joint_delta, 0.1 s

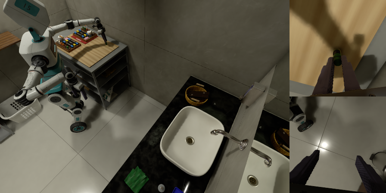R joints 76 105 -62 121 -79 100 -29, 278 -470 1033, 0 0 -100, 74 -67 0, 87. L joints 76 44 -71 44 -99 79 152, 619 456 890, 16 -7 -98, 43 90 0, 18. Torso joints 385. Base. Camera 516 -1318 2007, 20 56 -80, 94 -33 1

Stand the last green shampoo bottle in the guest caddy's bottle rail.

R500501500500500500500500 L507502500505500508503498 B500500500
